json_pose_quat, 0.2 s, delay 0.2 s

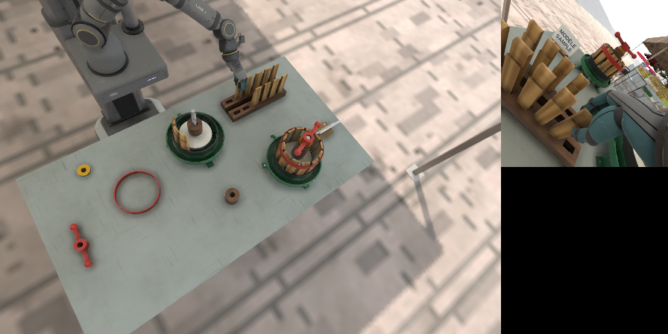R 395 382 870, 0 -1 -100, 100 0 0, 15, tips 13 26 105, 20 54 105, 5 53 105. Base. Camera 953 -88 1775, -25 32 -92, 56 82 13
{"arm": {"position": [0.395, 0.382, 0.870], "rotation": [0.004, 0.707, 0.708, -0.003], "gripper": 0.015, "thumb": [0.013, 0.026, 0.105], "index": [0.020, 0.054, 0.105], "middle": [0.005, 0.053, 0.105]}, "base": [0.000, 0.000, 0.000]}

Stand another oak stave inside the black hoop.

{"arm": {"position": [0.396, 0.387, 0.864], "rotation": [0.003, 0.706, 0.708, -0.001], "gripper": 0.000, "thumb": [0.013, 0.027, 0.105], "index": [0.020, 0.048, 0.105], "middle": [0.005, 0.050, 0.106]}}
